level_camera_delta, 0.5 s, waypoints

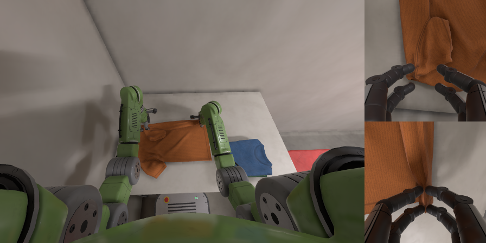R 135 739 471, -1 93 38, -9 -38 92, 2, tips 18 -10 145, 18 8 144, -18 9 145, -18 -9 145. L -219 683 402, 1 100 0, 12 0 -99, 35, tips 19 26 146, 18 -25 147, -18 -25 146, -18 25 146. Base. Head -3 58. Camera 779, 0 85 53, 100 0 0

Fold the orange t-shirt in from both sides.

R500498496500500500525t500489502i500513502m500513502r500487502 L500500500500500499499t500500500i500500500m500500500r500500500 B500500500 E504501
